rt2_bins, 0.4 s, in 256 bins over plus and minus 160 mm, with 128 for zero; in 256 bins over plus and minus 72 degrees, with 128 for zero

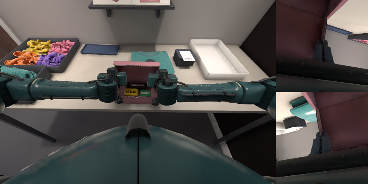R 505 -100 160, 90 -5 -43, 7 100 3, 2. L 513 109 159, 90 6 -44, -8 100 -3, 2. Base. Head 0 52. Camera 104 0 530, 62 0 -79, 0 -100 0

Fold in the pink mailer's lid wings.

0 109 126 105 124 94 134 255 108 130 105 132 93 121 255 128 128 128 128 128
